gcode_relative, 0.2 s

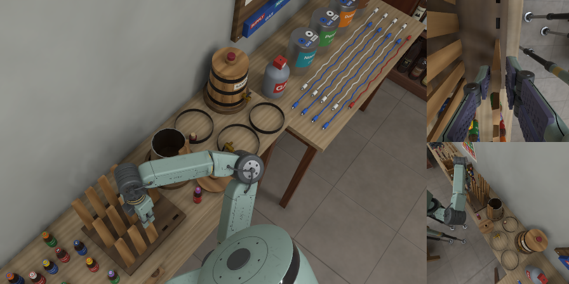R 474 177 179, -13 -7 -99, -85 -51 15, 21. Base. Camera -23 193 1496, 46 -21 -86, -33 -94 6

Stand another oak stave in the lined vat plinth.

G91 G1 X0.0 Y0.0 Z0.0 A0.0 B0.0 C0.0 S0.0
